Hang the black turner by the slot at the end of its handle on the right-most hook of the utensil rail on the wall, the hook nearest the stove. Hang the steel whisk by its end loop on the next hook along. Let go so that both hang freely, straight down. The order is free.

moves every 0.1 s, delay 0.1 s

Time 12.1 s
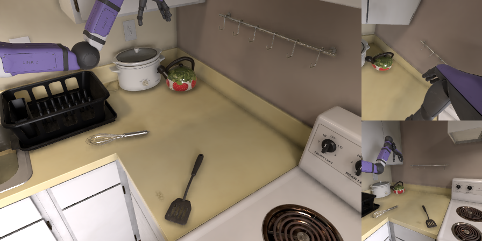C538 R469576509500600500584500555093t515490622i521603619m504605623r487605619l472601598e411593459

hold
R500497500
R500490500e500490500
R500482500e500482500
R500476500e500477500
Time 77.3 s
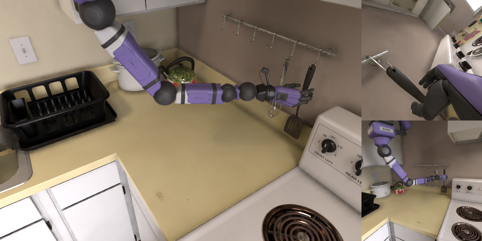C538 R621634468583508555556498417044t515518622i521576623m504577623r488576620l473577607e479634462

Rr499500500
hold
hold
Rt500501500
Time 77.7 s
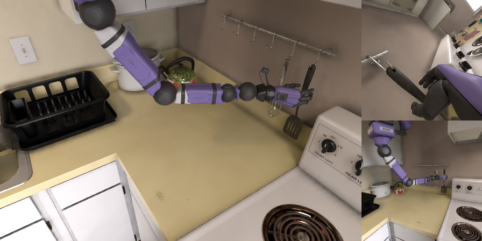C538 R621634468583508555556498417045t515517622i521577623m504578623r487578620l472579607e479634462

R497499498
R492499496
R484500493
R477500490
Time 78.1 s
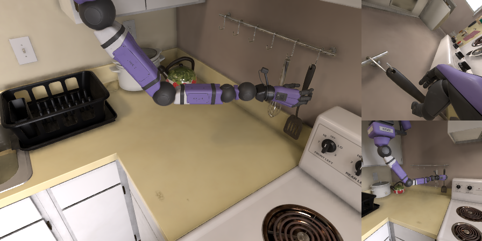C538 R620633467583508555556498417044t515518622i521577623m504578623r487578620l472579607e478635462

R470500484
R465500480
R462500477
R463500478
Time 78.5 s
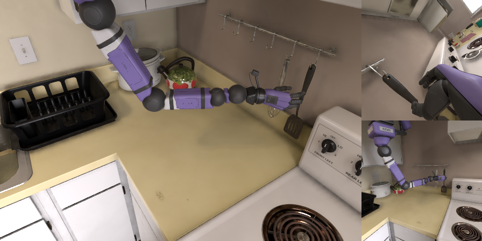C538 R608633461583508555556498417044t515518622i521577623m504578623r487578620l472579607e467641459

R472499483
R482499489500500500500
R492499495
hold
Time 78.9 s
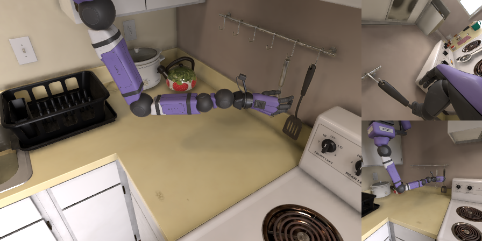C538 R596633454583508555556498417044t515518622i521577623m504578623r487578620l472579607e455645457

hold
hold
hold
hold
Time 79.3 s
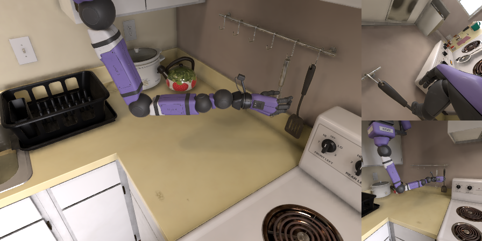C538 R595633453583508555556498417044t515518622i521577623m504578623r487578620l472579607e455645457

hold
hold
hold
hold
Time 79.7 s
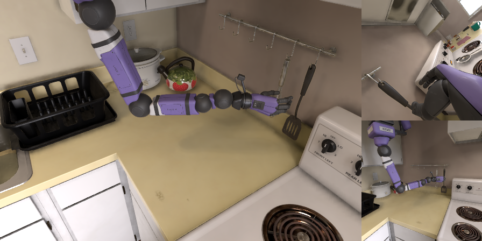C538 R595633453583508555556498417044t515518622i521577623m504578623r487578620l472579607e455645457

hold
hold
hold
hold
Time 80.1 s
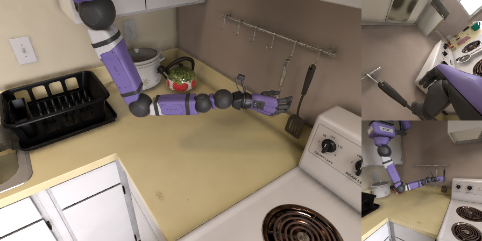C538 R595633453583508555556498417044t515518622i521577623m504578623r487578620l472579607e455645457

hold
hold
hold
hold
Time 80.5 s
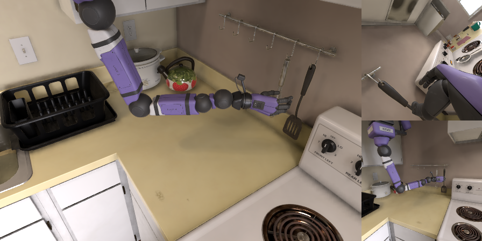C538 R595633453583508555556498417044t515518622i521577623m504578623r487578620l472579607e455645457

hold
hold
hold
hold
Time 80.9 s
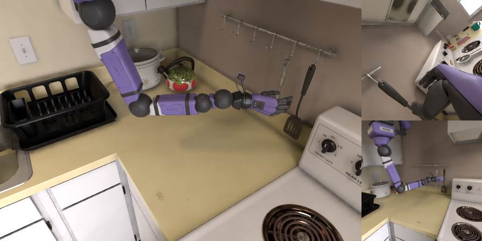C538 R595633453583508555556498417044t515518622i521577623m504578623r487578620l472579607e455645457

hold
hold
hold
hold
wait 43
done
